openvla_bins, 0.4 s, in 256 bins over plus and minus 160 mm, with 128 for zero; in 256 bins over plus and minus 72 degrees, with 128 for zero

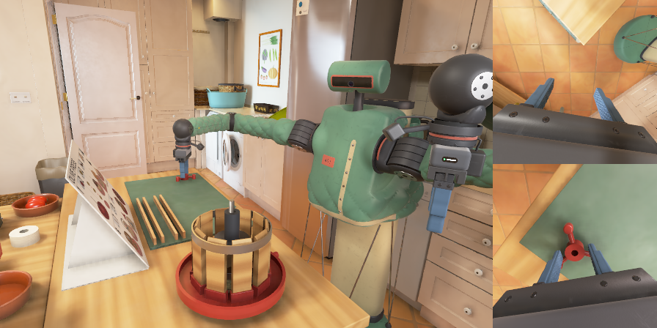R -286 43 1398, -2 96 28, -5 27 -96, 50. L 315 84 504, -2 96 28, 53 -23 82, 76. Base. Camera 476, 2 -96 -28

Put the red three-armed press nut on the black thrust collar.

128 128 128 128 128 128 3 128 128 128 128 128 128 177 128 128 128
